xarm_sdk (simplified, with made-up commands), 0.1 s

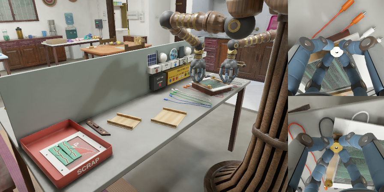R 499 -194 880, 0 0 -100, 53 85 0, 22, tips 0 -20 179, 21 0 178, 1 21 178, -20 0 177. L 633 8 879, 0 0 -100, 91 40 0, 22, tips 0 21 179, 20 1 178, 0 -20 178, -22 0 179. Base. Camera -589 1009 1397, 85 -36 -39, -40 -91 -3
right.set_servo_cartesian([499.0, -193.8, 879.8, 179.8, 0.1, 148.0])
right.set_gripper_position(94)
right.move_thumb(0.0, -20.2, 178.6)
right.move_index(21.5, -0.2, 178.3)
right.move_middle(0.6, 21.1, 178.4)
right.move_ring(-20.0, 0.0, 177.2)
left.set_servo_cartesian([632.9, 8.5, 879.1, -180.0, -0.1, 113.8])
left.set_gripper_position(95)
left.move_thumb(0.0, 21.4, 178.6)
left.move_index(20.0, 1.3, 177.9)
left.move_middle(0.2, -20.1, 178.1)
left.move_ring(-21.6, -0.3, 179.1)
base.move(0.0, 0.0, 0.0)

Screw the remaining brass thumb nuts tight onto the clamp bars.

right.set_servo_cartesian([499.3, -194.0, 880.0, 179.8, 0.1, 148.0])
right.set_gripper_position(29)
right.move_thumb(0.0, -17.0, 176.6)
right.move_index(18.1, 0.8, 176.3)
right.move_middle(0.3, 16.9, 176.3)
right.move_ring(-17.2, 0.1, 175.4)
left.set_servo_cartesian([632.3, 8.6, 879.2, -179.9, -0.1, 113.9])
left.set_gripper_position(30)
left.move_thumb(0.0, 15.4, 175.6)
left.move_index(16.8, 0.6, 176.6)
left.move_middle(-0.8, -15.1, 176.1)
left.move_ring(-12.4, 0.7, 174.2)
